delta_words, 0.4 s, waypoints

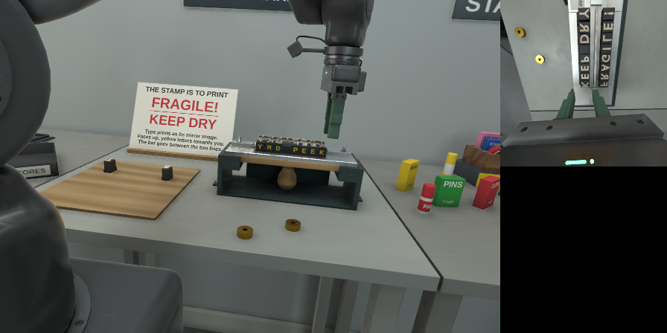R 166 108 599, 0 100 0, 7 0 100, 32. Base. Camera 251, 2 31 95, 100 -6 0

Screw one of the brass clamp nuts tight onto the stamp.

R left 49 down 40 near 79 ccw 15
